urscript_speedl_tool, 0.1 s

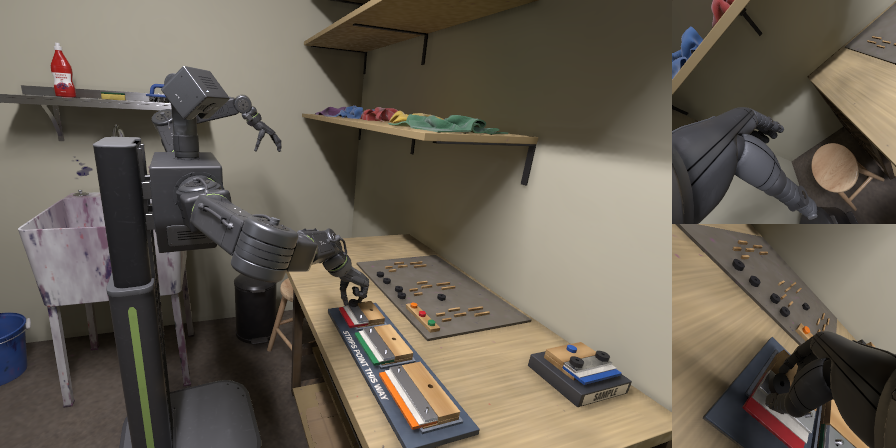R 76 503 870, 0 100 0, 93 0 37, 16, tips 12 19 105, 13 60 105, 5 37 59, -8 35 53, -18 33 48. L -277 187 1529, 0 100 0, -92 0 -40, 81, tips 13 10 103, 18 -89 104, 3 -90 105, -11 -90 102, -24 -88 86. Base. Camera 559, 2 31 95, 100 -6 0

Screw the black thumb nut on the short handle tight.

speedl(in_tool([0.000, 0.000, 0.000, 0.00, 0.00, 0.00]), a=5) # right
rq_move(222) # right
set_thumb([-0.047, 0.029, 0.000]) # right
set_index([0.049, -0.028, 0.000]) # right
set_middle([0.000, 0.000, 0.000]) # right
set_ring([0.000, 0.000, 0.000]) # right
set_little([0.000, 0.000, 0.000]) # right
speedl(in_tool([0.000, 0.000, 0.000, 0.00, 0.00, 0.00]), a=5) # left
rq_move(0) # left
set_thumb([0.000, 0.000, 0.000]) # left
set_index([0.000, 0.000, 0.000]) # left
set_middle([0.000, 0.000, 0.000]) # left
set_ring([0.000, 0.000, 0.000]) # left
set_little([0.000, 0.000, 0.000]) # left
set_base([0.000, 0.000, 0.00])
